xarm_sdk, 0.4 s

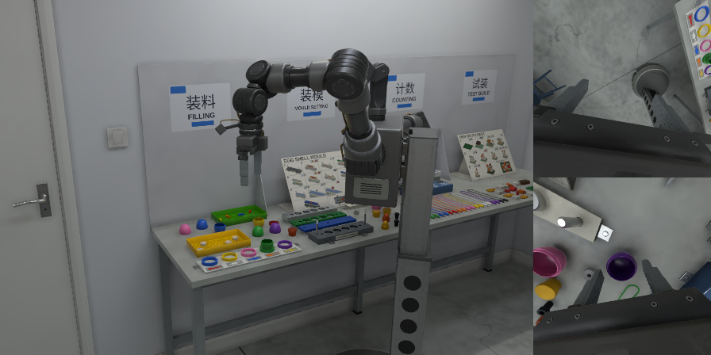R 6 -761 852, 0 0 -100, -11 -99 0, 66. L 358 522 1286, 0 0 -100, 0 -100 0, 110. Base. Camera -42 1758 1660, 26 -92 -28, -96 -27 0
right.set_servo_cartesian([5.8, -761.0, 852.3, 179.9, -0.2, -6.6])
right.set_gripper_position(514)
left.set_servo_cartesian([357.7, 522.3, 1286.3, 180.0, 0.0, 0.0])
left.set_gripper_position(850)
base.move(0.0, 0.0, 0.0)

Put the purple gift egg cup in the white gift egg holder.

right.set_servo_cartesian([4.9, -760.6, 831.6, 179.9, -0.4, -6.7])
left.set_servo_cartesian([357.5, 522.2, 1286.5, 179.9, 0.0, 0.0])
base.move(-0.1, 0.0, 0.0)
